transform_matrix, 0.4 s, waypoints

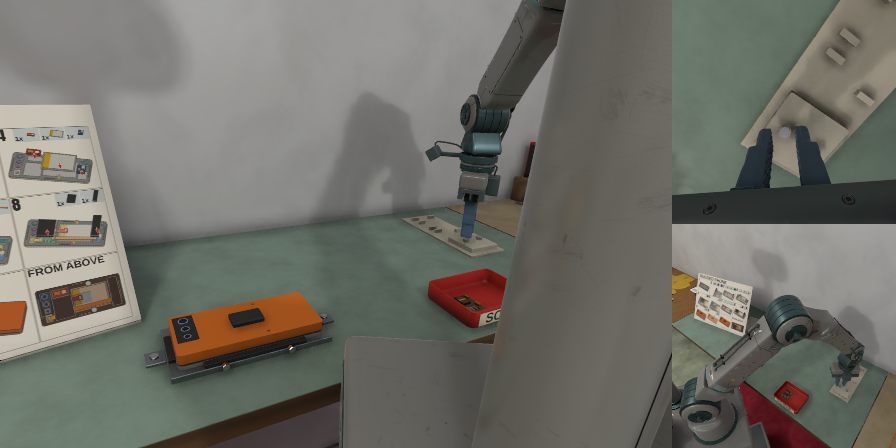R 600 -25 41, -1 -1 -100, 93 -36 -1, 20. Base. Camera -196 232 325, 94 1 -34, 3 -100 5
matrix: 0.364 0.931 -0.013 0.600 0.931 -0.364 -0.012 -0.025 -0.016 -0.008 -1.000 0.041; gripper: 0.020
base: 0.000 0.000 0.000

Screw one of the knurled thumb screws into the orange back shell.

matrix: 0.365 0.931 -0.012 0.600 0.931 -0.365 -0.012 -0.025 -0.016 -0.007 -1.000 0.027
